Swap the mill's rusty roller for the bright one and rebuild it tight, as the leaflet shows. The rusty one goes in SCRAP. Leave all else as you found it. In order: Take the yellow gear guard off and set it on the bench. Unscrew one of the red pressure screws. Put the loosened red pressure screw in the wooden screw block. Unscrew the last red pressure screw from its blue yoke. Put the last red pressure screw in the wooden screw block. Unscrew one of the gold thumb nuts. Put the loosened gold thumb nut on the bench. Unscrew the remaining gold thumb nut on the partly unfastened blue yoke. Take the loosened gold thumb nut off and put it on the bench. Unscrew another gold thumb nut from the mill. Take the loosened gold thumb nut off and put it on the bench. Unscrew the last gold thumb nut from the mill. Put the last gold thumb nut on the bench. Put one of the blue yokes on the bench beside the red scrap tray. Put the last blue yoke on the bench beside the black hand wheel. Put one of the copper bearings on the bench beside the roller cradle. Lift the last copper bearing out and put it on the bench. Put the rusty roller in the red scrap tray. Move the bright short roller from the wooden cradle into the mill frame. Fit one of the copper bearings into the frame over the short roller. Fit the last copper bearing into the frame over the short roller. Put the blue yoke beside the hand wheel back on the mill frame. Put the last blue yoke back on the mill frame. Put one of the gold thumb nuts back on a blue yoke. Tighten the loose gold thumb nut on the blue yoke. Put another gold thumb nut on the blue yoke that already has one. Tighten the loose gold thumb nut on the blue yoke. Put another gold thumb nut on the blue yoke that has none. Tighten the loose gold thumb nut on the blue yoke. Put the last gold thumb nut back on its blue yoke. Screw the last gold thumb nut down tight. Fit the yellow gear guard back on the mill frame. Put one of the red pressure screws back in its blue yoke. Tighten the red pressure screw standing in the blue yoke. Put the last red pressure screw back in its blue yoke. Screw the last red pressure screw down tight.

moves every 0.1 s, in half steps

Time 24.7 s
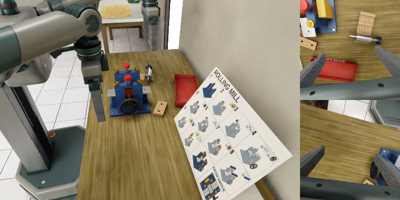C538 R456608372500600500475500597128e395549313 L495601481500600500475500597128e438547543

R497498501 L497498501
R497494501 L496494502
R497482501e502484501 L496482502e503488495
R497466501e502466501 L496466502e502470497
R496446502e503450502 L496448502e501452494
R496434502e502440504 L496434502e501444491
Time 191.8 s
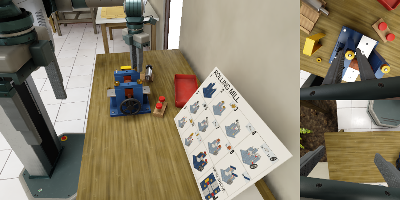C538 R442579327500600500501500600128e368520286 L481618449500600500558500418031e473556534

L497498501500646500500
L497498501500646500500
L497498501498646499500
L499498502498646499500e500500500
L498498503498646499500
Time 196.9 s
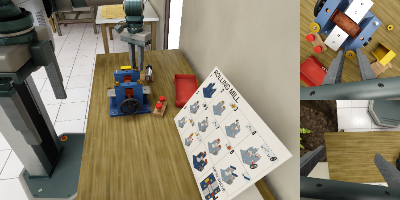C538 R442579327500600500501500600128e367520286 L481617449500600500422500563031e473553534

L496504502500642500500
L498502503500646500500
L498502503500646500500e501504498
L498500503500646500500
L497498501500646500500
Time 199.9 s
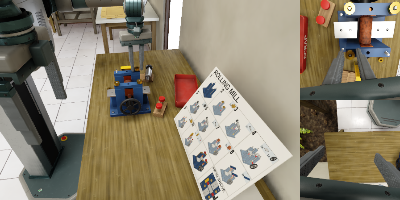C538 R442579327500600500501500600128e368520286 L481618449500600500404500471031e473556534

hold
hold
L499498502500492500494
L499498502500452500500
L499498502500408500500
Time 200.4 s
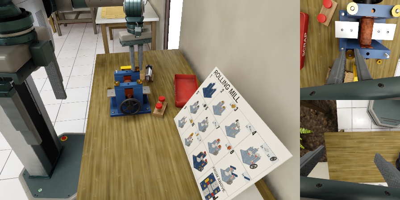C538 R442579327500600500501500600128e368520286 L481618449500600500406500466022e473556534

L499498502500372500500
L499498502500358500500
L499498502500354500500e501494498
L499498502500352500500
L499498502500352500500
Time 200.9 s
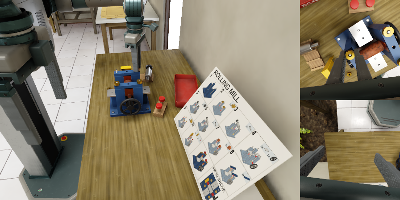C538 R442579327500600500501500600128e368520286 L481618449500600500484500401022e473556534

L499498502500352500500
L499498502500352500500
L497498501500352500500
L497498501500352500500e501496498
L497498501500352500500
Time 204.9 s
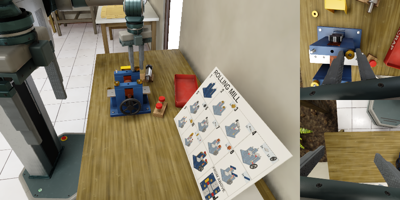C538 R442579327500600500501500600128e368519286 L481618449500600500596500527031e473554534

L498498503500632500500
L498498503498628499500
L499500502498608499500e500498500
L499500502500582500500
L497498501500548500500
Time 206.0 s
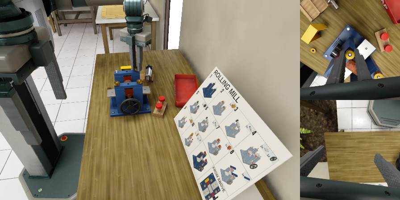C538 R442579327500600500501500600128e368519286 L481618449500600500585500447022e473554534

L499498502500492500500
L499498502500454500500
L499498502500408500500
L499498502500374500500
L498498503500360500500
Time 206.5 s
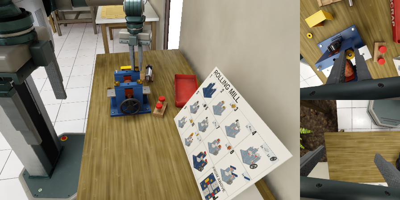C538 R442579327500600500501500600128e368519286 L481618449500600500600500493022e473555534

L498498503500356500500
L498498503500354500500e501494498
L498498503500352500500
L498496503500352500500
L496496502500352500500
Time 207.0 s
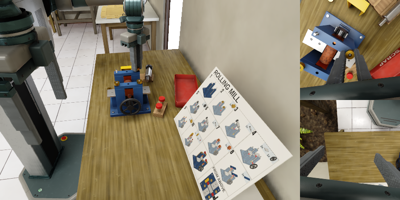C538 R442579327500600500501500600128e368519286 L481617449500600500557500582022e473554534

L497494501500354500500
L497494501500354500500
L497494501500362500500e499496497
L499496502500400500500
L499496502500444500500
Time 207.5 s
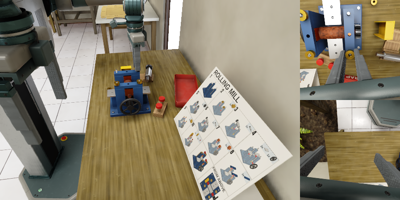C538 R442579327500600500501500600128e368519286 L481617449500600500470500595022e473554534

L498498503
hold
hold
hold
L497490501
L497484501
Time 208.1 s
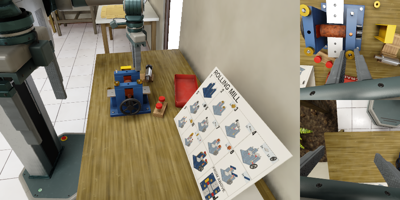C538 R442579327500600500501500600128e368519286 L481617449500600500465500594022e473553534

L497474501
L499470502
L499458502
L503454502
L527470502500504500500
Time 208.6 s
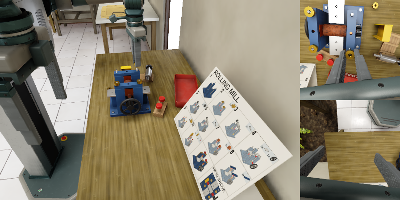C538 R442579327500600500501500600128e368519286 L481611449500600500465500594022e473550534

L555502504500510500500
L579548511500514500500
L591586522500516500500
L585612537499516497500e496564516
L575626550499516497500e493568521
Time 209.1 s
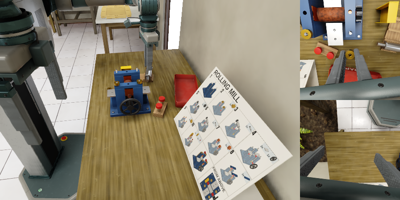C538 R442579327500600500501500600128e368519286 L494617451499600500472499596022e473556533

L561632558499516497500e488570530
L549634563499514497500e485574530
L537634560499512497500e483572529
L525626553499510497500
L513604537
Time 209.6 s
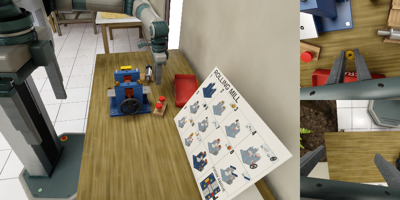C538 R442579327500600500501500600128e368520286 L505644462499600500482500598022e470570540

L506578522
L501556510
L498542503500500500500
L498526503
hold
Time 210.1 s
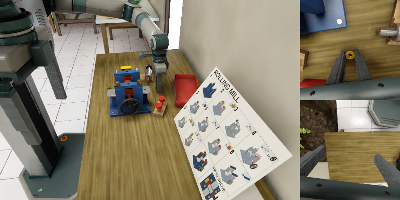C538 R442579327500600500501500600128e368520286 L507660466500600500484500599022e469577540

L499502502
hold
hold
L499500502500500500511
hold
hold
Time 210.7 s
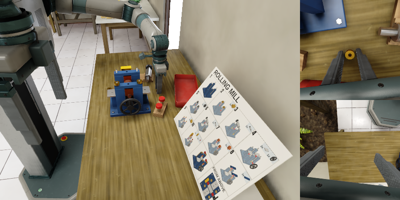C538 R442579327500600500501500600128e368519286 L507660466500600500484500599033e469578540

hold
L497486501
L497466501
L496436495500516500500
L491408488500542500500e512446495
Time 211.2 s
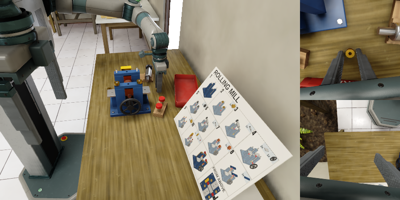C538 R442579327500600500501500600128e368519286 L507656465500600500486500599033e469575541

L484396475500578500500e516432488
L479398465500606500500
L473410459500626500500
L475420456500636500500
L473428455500640500500e514454464
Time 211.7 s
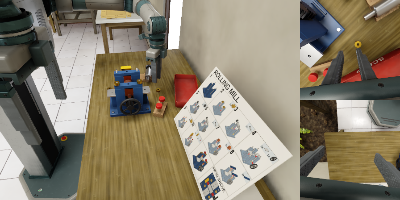C538 R442579327500600500501500600128e368520286 L503637458500600500554500584033e472563538

L473436455500642500500e513458461
L473440455500642500500e511458465
L472444456500642500500
L473446455500640500500
L473448455500640500500
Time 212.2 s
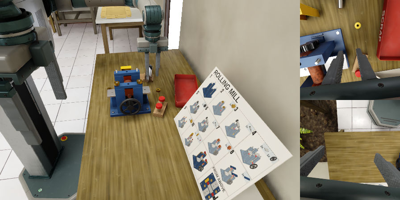C538 R442579327500600500501500600128e368520286 L498626450500600500599500510033e474555531

L473450455500642500500
L472454456500642500500e508474454
L473456455500642500500e507476456
L473458455500640500500e506476453
L473462455500640500500e505484455
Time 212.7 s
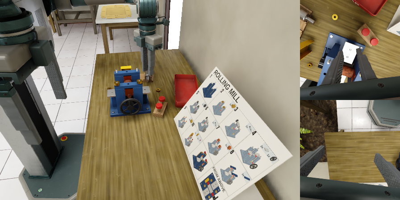C538 R442579327500600500501500600128e368519286 L493616440500600500562500422033e476550522

L473466455500642500500e505486452
L473468455500642500500e504486454
L473472455500642500500
L473482455500640500500
L473496455499640502500
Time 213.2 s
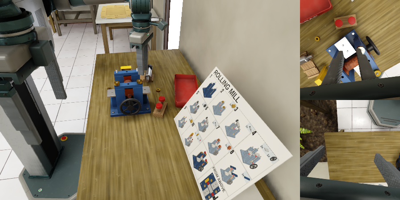C538 R442579327500600500501500600128e368519286 L488610429500600501459501409033e476547513

L475514463499622502500
L483534474497586501500
L489544487498548499500e501524487
L493548496498522499500e501528494
L496536500e500520496
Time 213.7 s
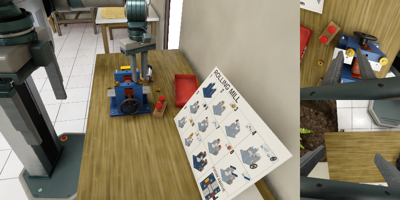C538 R442579327500600500501500600128e368520286 L485615424500600500416500446033e477552508

L497520501500502500500
hold
hold
hold
hold
L498498503500500500479
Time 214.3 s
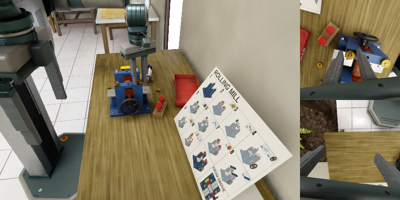C538 R442579327500600500501500600128e368519286 L485619423500600500415500448033e477553508

hold
hold
hold
L498498503500488500500
L498500503500468500500
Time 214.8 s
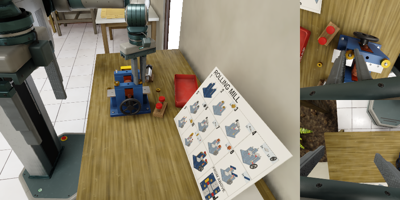C538 R442579327500600500501500600128e368519286 L485619424500600500416500446022e477553508

L498500503500436500500
L498500503500402500500
L498500503500376500500e499498497
L498500503500362500500
L498500503500358500500
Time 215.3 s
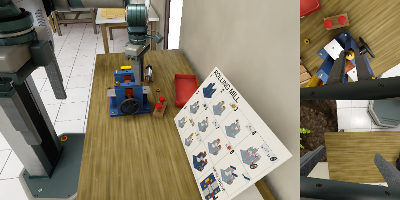C538 R442579327500600500501500600128e368519286 L485619424500600500475500403022e477553508

L498498503500358500500
L498498503500358500500
L498498503500356500500e500500496
L496498502500356500500
L497498501500356500500
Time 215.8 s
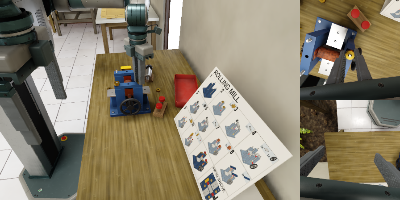C538 R442579327500600500501500600128e368519286 L485619424500600500569500427022e477554509

L497498501500358500500
L499498502500358500500e501498494
L499500502500358500500
L499498502500356500500
L499498502500356500500e500498496
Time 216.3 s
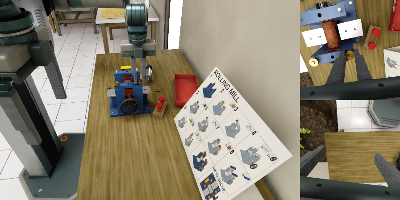C538 R442579327500600500501500600128e368519286 L485619424500600500598500519022e477554509

L499498502500356500500
L499498502500356500500
Re502500501 L499498502500358500500e500498496
L499498502500358500500
L499498502500358500500
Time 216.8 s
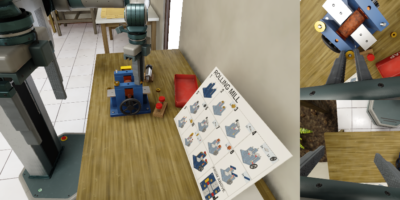C538 R442579327500600500501500600128e368519286 L485619424500600500536500593022e477553509

L499498502500356500505e500500496
L499498502500356500500
L499498502500356500500e499496497
L499498502500356500500
L499498502500356500500
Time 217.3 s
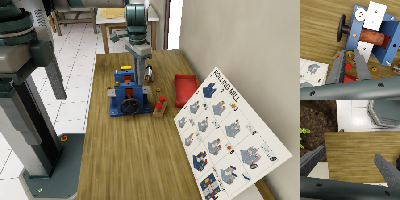C538 R442579327500600500501500600128e368519286 L485619424500600500440500580022e477553508

L499498502500358500500e500500496
L498498503500382500500
L498498503500424500500
hold
hold
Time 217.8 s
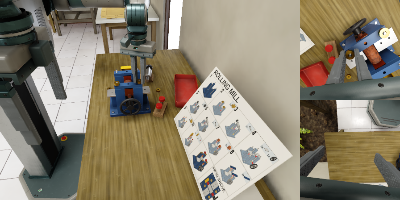C538 R442579327500600500501500600128e368519286 L485619423500600500404500529022e477553508

hold
hold
L498500503500546500510
L498500503500592500509
L499498502500628500500e499498497
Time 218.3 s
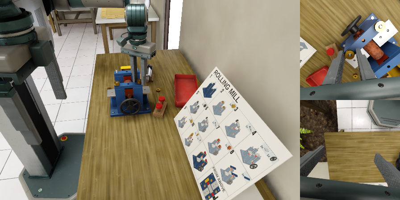C538 R442579327500600500501500600128e368519286 L485619424500600500411500547031e477553508

L497498501500640500500
L497496501500644500500
L497498501500646500500
L497498501500646500500
L498500503500646500500e499502497
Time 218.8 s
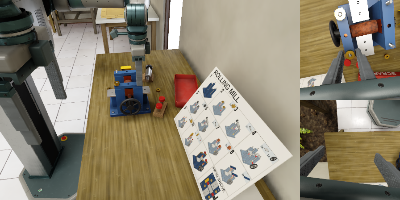C538 R442579327500600500501500600128e368519286 L485619424500600500502500600031e477553508

L498498503500646500500
L498498503500646500500
L497498501500646500500
L497498501500646500500e500502496
L497498501500646500500
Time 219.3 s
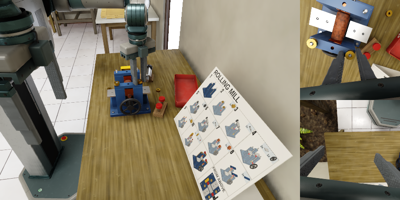C538 R442579327500600500501500600128e368519286 L485619424500600500581500558031e477554508

L499498502500646500500
L499498502500646500500e499500497
L499498502500646500500
L499498502500646500500
L496498502500644500500
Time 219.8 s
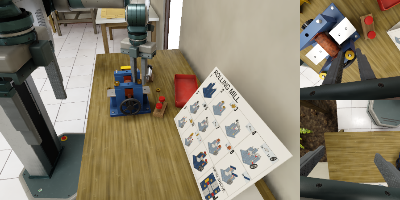C538 R442579327500600500501500600128e368519286 L485619424500600500587501451031e477554508

L496498502498644499500e499498497
L496498502498646499500
L499498502498646499500
L499498502500646500500
L499498502500646500500
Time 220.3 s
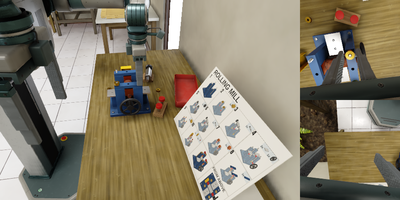C538 R442579327500600500501500600128e368519286 L485619424500600500513500401031e477554508

L499498502500646500500e500500496
L498498503500646500500
L498498503500640500500
L496498502498616499500
L497498501498586499500
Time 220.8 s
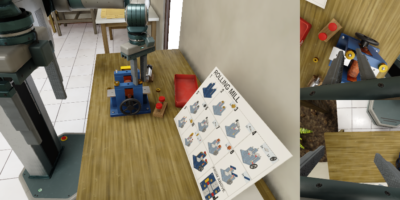C538 R442579327500600500501500600128e368519286 L485619424500600500420500440031e477554508

L499498502498550499500
hold
hold
L496498502500500500487
hold
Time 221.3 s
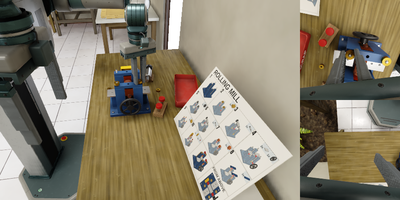C538 R442579327500600500501500600128e368519286 L485619424500600500412500452022e477554509

hold
hold
L498498503500492500494
L498498503500454500500e502496497
L498498503500410500500
L498498503500374500500
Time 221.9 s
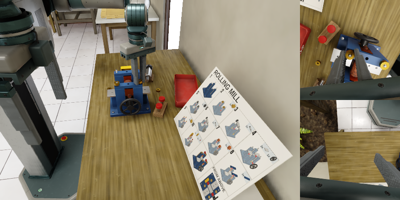C538 R442579327500600500501500600128e368519286 L485619424500600500423500436022e477554509

L498498503500358500500e501498494
L498498503500354500500
L498498503500352500500
L498498503500352500500e501498494
L498498503500352500500
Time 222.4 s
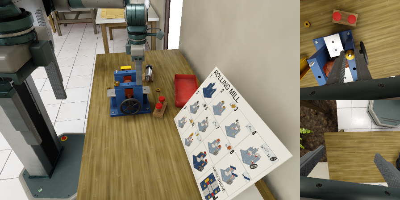C538 R442579327500600500501500600128e368519286 L485619424500600500504500400022e477554509

L498498503500352500500
L499498502500352500500e501498494
L499498502500352500500
L499498502500352500500
L499498502500352500500e500498496
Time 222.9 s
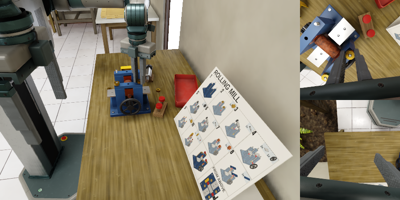C538 R442579327500600500501500600128e368519286 L485619424500600500593500463022e477553508

L499498502500352500500
L499498502500352500500
L499498502500352500500e502500497
L499498502500352500500
L499498502500352500500
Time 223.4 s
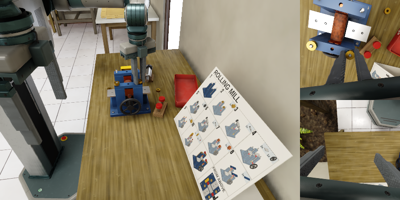C538 R442579327500600500501500600128e368519286 L485619424500600500579500561022e477553508

Re502500501 L499498502500350500500e501496498
L499498502500350500500
L499498502500352500500
L499498502500352500500
L499498502500352500500e500498496
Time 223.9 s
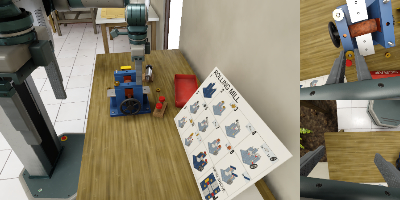C538 R442579327500600500501500600128e368519286 L485619424500600500486500599022e477553508

L499498502500352500500
L499498502500352500500
L498498503500360500500
L498498503500398500500e499494497
L498498503500442500500
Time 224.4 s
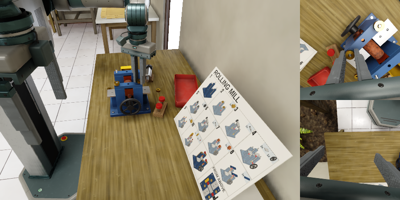C538 R442579327500600500501500600128e368519286 L485619424500600500410500543022e477553509

hold
hold
hold
hold
L499498502500546500510
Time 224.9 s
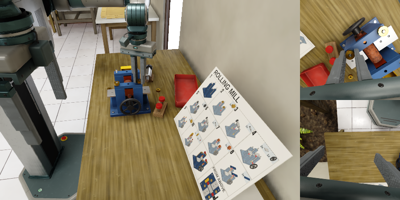C538 R442579327500600500501500600128e368519286 L485619424500600500406500534022e477552509

L499498502500592500509
L497498501500630500500
L497498501500642500500
L496498502500644500500
L496498502500646500500e500502496
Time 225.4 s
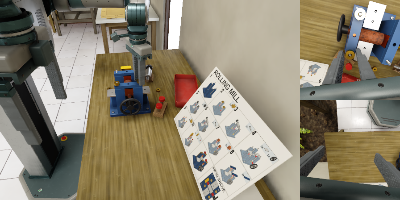C538 R442579327500600500501500600128e368519286 L485618424500600500459500591031e477553508

L498498503500646500500
L499498502500646500500
L499498502500646500500
Re502500501 L497498501500646500500e499498497
L497498501498646499500
